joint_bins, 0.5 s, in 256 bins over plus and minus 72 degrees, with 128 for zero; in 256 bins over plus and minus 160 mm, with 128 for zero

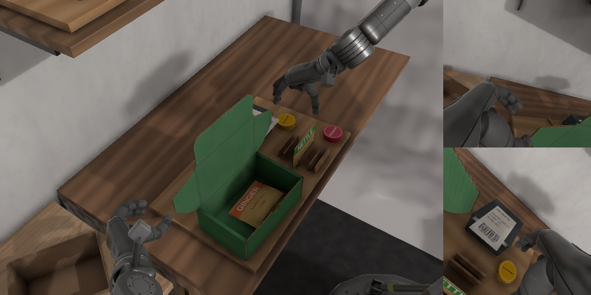R joints 90 57 -107 124 38 -66 84, 456 -207 127, 4 -1 -100, 100 -3 4, 91, tips 15 -6 124, 24 100 126, 7 100 125, -10 41 66, -21 39 60. L joints 35 41 -11 76 96 -64 14, 572 280 201, -2 -88 -47, -100 3 0, 42, tips 15 -18 124, 24 -75 125, 6 -76 125, -10 -40 66, -21 -39 60. Torso joints 344. Base. Camera 224 608 840, 35 -60 -72, -89 -44 -6

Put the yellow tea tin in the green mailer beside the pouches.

126 126 124 108 134 147 115 239 128 128 128 128 128 128 128 128 128 128 128 128 128 128 128 128 128 128 128 128 128 128 113 128 128 128 128 128 128 128 128 128 128 128 128 128 128 128 128 128 128 128
